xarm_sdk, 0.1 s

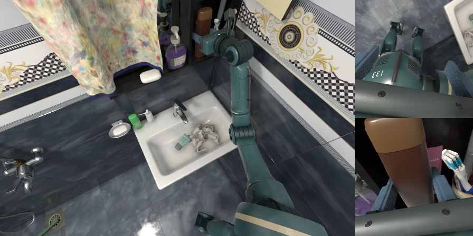R 368 -770 1280, 68 -68 -27, -70 -71 0, 53. L 287 -33 1409, 0 0 -100, 0 -100 0, 110. Camera 270 -202 1672, 17 -44 -88, -95 -30 -3
right.set_servo_cartesian([368.0, -769.5, 1279.6, 179.3, -74.3, -44.1])
right.set_gripper_position(406)
left.set_servo_cartesian([286.8, -33.1, 1408.9, 179.9, 0.0, 0.0])
left.set_gripper_position(850)

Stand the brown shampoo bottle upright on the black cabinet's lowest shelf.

right.set_servo_cartesian([380.4, -782.8, 1275.6, 179.4, -74.5, -44.2])
right.set_gripper_position(370)
left.set_servo_cartesian([286.8, -32.8, 1409.0, 179.9, 0.0, 0.1])
